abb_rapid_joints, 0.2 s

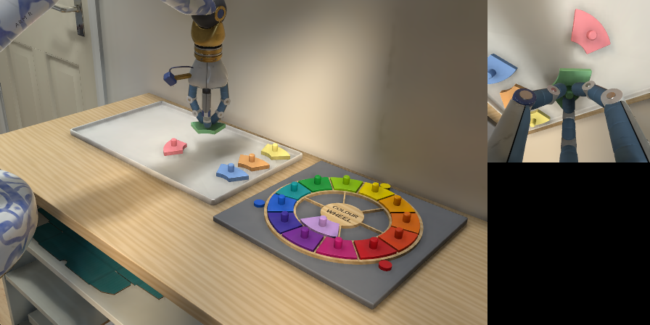R joints 6 50 8 69 -2 58 -41, 657 -1 85, 7 8 -99, 75 65 10, 9, tips 0 -12 146, 12 7 146, -10 6 146. Torso joints 526. Base. Camera -146 -821 543, 67 59 -44, 67 -74 3
MoveAbsJ [6.2,49.6,7.6,69.3,-1.6,57.7,-41.5], vmax, fine, tool0;
g_MoveTo 8.6;
Set_thumb [0.0,-12.0,145.8];
Set_index [11.6,6.6,145.7];
Set_middle [-10.1,5.9,145.9];
Set_torso [526.4];
Set_base [0.0,0.0,0.0];

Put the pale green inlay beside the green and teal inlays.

MoveAbsJ [14.5,50.7,10.6,67.6,-2.8,59.5,-57.5], vmax, fine, tool0;
g_MoveTo 0.0;
Set_thumb [0.0,-3.6,141.9];
Set_index [1.1,1.4,140.1];
Set_middle [0.6,0.2,140.0];
Set_base [0.0,-0.2,0.0];
